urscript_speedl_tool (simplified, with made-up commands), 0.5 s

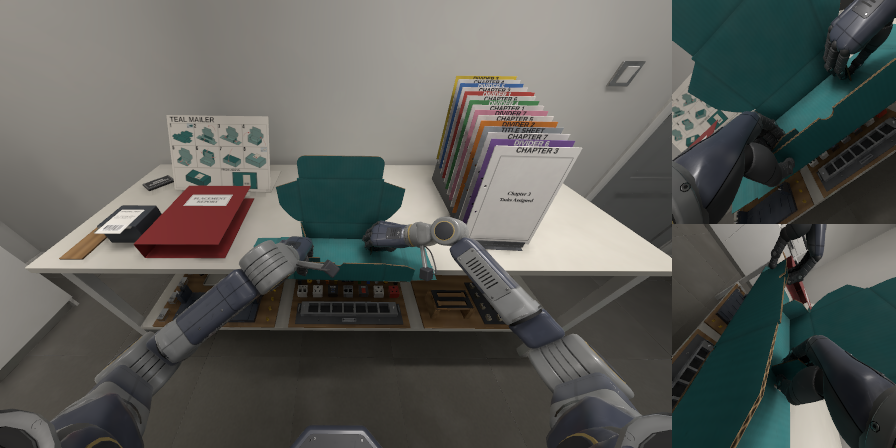R 120 514 476, -14 88 46, -96 -23 14, 0, tips 17 46 120, 20 59 124, 4 58 124, -13 57 121, -28 59 109. L -80 481 378, 2 98 17, -12 18 -98, 18, tips 15 -34 123, 20 -71 125, 4 -62 125, -12 -66 122, -28 -68 110. Base. Head 0 41. Camera 1330, 0 66 75, 100 0 0

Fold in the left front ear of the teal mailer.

right: speedl(in_tool([0.000, 0.000, 0.000, 0.00, 0.00, 0.00]), a=5)
right: rq_move(255)
right: set_thumb([0.000, 0.000, 0.000])
right: set_index([0.000, 0.000, 0.000])
right: set_middle([0.000, 0.000, 0.000])
right: set_ring([0.000, 0.000, 0.000])
right: set_little([0.000, 0.000, 0.000])
left: speedl(in_tool([-0.001, -0.005, -0.031, 0.00, 0.00, 0.00]), a=5)
left: rq_move(204)
left: set_thumb([-0.003, 0.014, 0.002])
left: set_index([0.000, -0.004, 0.001])
left: set_middle([0.000, -0.005, 0.001])
left: set_ring([0.000, -0.004, 0.000])
left: set_little([0.000, -0.004, 0.000])
set_base([0.000, 0.000, 0.000])
set_head([0.00, 0.00])
